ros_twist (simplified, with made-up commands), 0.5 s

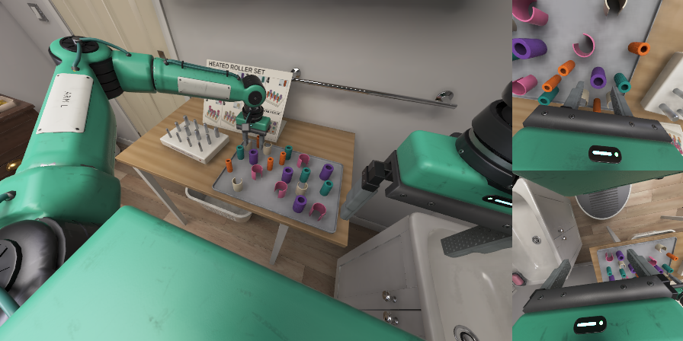R 269 -105 347, 0 1 -100, 0 100 1, 110. L 584 229 109, 0 0 -100, 0 100 0, 52. Camera 126 30 559, 59 24 -77, 38 -92 0

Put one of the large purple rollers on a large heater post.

right_twist: {linear: {x: 0.000, y: 0.000, z: 0.000}, angular: {x: 0.00, y: 0.00, z: 0.00}}
right_gripper: {position: 0.110}
left_twist: {linear: {x: -0.001, y: 0.005, z: -0.070}, angular: {x: 0.00, y: 0.00, z: 0.00}}
left_gripper: {position: 0.052}
